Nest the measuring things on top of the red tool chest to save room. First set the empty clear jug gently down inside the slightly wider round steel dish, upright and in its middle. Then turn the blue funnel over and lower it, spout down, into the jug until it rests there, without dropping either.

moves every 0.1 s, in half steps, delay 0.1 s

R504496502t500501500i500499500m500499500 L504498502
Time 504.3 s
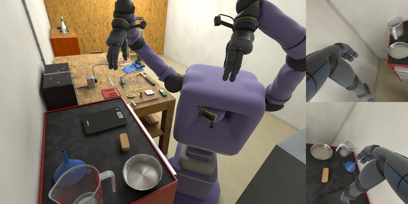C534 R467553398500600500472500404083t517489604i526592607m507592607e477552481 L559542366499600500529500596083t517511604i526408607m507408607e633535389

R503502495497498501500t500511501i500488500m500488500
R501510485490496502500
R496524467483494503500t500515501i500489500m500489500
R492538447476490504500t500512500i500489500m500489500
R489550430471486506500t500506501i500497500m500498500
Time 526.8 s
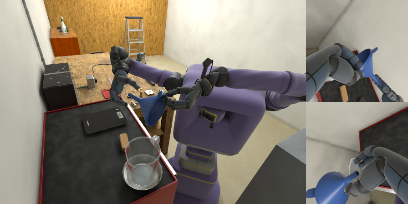C534 R479571368572517432441567454063t517499606i526578607m507578607e460583476 L513566359402515516508457590000t517469605i526455606m507455606e631554367

R450494538 L503496495468516484500
R461496530499500502500 L503494493462520482500
R477498520 L505494494459522480500
R490496511 L505494494457522479500
L503496493457522479500
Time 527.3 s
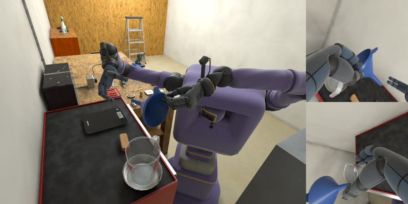C534 R467571376572517432441566454076t516494606i526586607m507586607e458593478 L514566357411538524520488597000t517469605i526455606m507455606e632552368

L503496495457522479500
L501496494457522479500
L501494494457520479500
L501494494457520479500
L500494496457522479500e486518491
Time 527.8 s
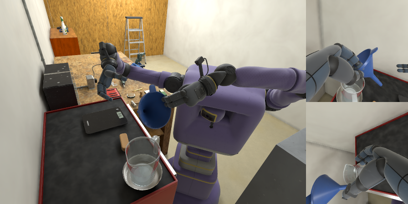C534 R467571376572517432441566454076t516494606i526586607m507586607e458593478 L513566355425564519539520590000t517469605i526455606m507455606e631552369

L498496495457522479500e482532482
L496498489457522479500
L496498489457522479500
L495496491457522479500
L494498490458520477500
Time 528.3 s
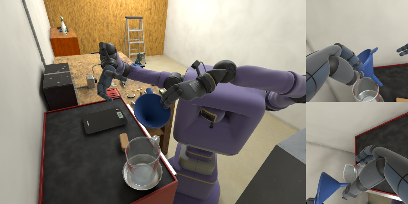C534 R467571376572517432441566454076t516494606i526586607m507586607e458593478 L512566351441580505559540570000t517469605i526455606m507455606e627556368

L491500487458520477500
R504498502 L489506486461520479500
L491520487468516483500
L494538490475510488500
L498558495484506492500
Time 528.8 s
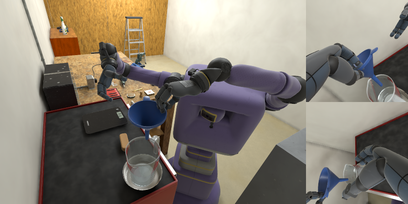C534 R467571376572517432441566454076t516494606i526586607m507586607e458593478 L510569347457589484578546542000t517469605i526455606m507455606e620558370

L501572498493504497500e501536474
L504574500e505546467
L504566502
L503546504
L505528504e496520489
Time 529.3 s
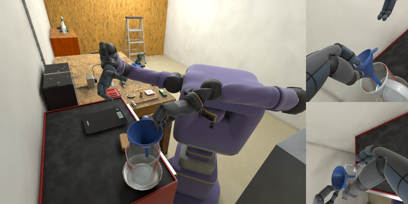C534 R467571376572517432441566454076t516494606i526586607m507586607e458593478 L509587346459589478581546536000t517469605i526455606m507455606e621566364

L505512504
hold
hold
hold
L504498502
L503504499
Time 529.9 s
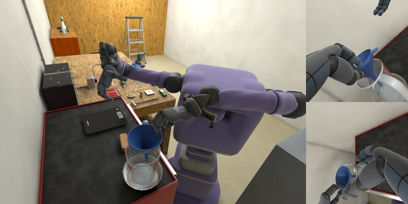C534 R467571376572517432441566454076t516494606i526586607m507586607e458593478 L509591346459589478581546536000t517469605i526455606m507455606e621568363

L503508499499500502500
L503508499e496516494
L502508501499500502500e497520492
L502508501e497522492
L502508501499500502500e499520493
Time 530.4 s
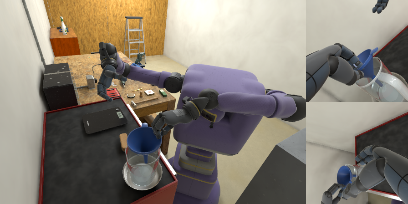C534 R467571376572517432441566454076t516494606i526586607m507586607e458593478 L509594345458588478580547536000t517469605i526455606m507455606e621571361

L503510499499500502500
L503506499
L504508500499500502500
L503508499
L503508499
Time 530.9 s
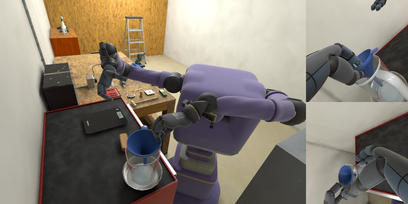C534 R467571376572517432441566454076t516494606i526586607m507586607e458593478 L508597345457588477580548536000t517469605i526455606m507455606e621574360

L502508501499500502500
L504508502
L504508502
L504508502
L504508502
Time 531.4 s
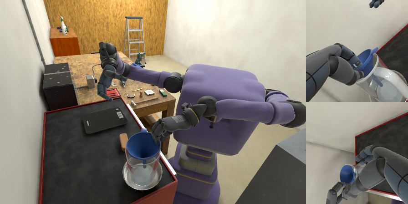C534 R467571376572517432441566454076t516494606i526586607m507586607e458593478 L508600344457587477580549536000t517469605i526455606m507455606e621576359

L504506502
L504506502
L504506502
L504506502
L504506502
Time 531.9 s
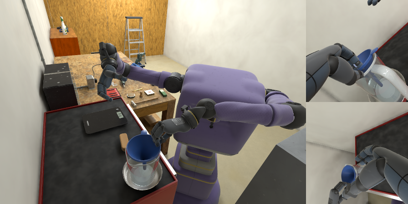C534 R467571376572517432441566454076t516494606i526586607m507586607e458593478 L508602344457587477580549536000t517469605i526455606m507455606e621577359

L504496502
hold
hold
L501498503
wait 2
L504496502t502479491i500516491m500509496
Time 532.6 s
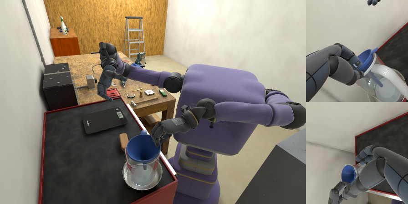C534 R467571376572517432441566454076t516494606i526586607m507586607e458593478 L508602344457587477580549536000t517469605i526455606m507455606e621577359

Lt501493498i500506498m500503499
Lt500501500i500499500m500499500
L504496502t500503500i500497500m500497500
L504494502t500504499i500495499m500495499
L504492502t500517500i500480499m500482500
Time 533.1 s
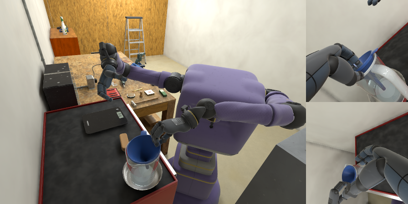C534 R467571376572517432441566454076t516494606i526586607m507586607e458593478 L508602344457587477580549536005t517472605i526452607m507452607e621577359

L505486503t500528501i500474500m500473500
L509478504t500532501i500470501m500470501
L514466507t500520500i500477500m500478500
L521454512i500487499m500487499
L533440518
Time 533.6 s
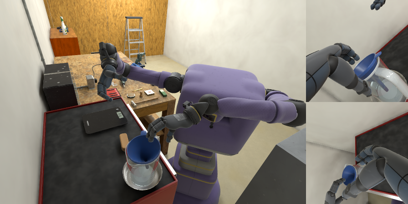C534 R467571376572517432441566454076t516494606i526586607m507586607e458593478 L510595346457587477580549536073t517505606i526416607m507416607e624573359

L545432522
L554430526
L557432530
L553438528
L546448524
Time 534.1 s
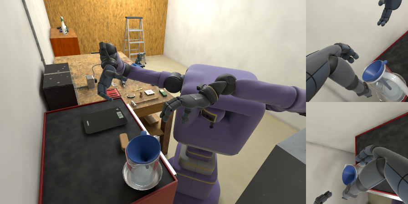C534 R467571376572517432441566454076t516494606i526586607m507586607e458593478 L523578352457587477579549536075t517505606i526414606m507414606e635562360

L535462519
L523474513
L512486508
hold
hold
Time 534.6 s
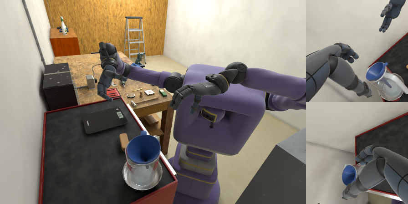C534 R467571376572517432441566454076t516494606i526586607m507586607e458593478 L528572355457587477580549536075t517505606i526414606m507414606e639559360

hold
hold
hold
L502498501
hold
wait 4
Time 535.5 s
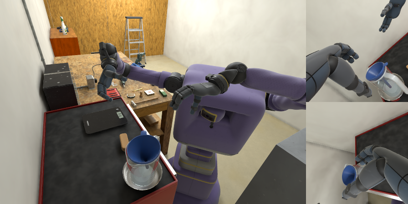C534 R467571376572517432441566454076t516494606i526586607m507586607e458593478 L528572355457587477580549536075t517505606i526414606m507414606e639559360

hold
hold
hold
hold
hold
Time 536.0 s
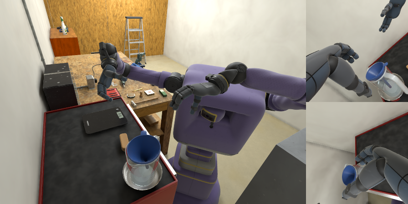C534 R467571376572517432441566454076t516494606i526586607m507586607e458593478 L528572355457587477580549536075t517505606i526414606m507414606e639559360

done
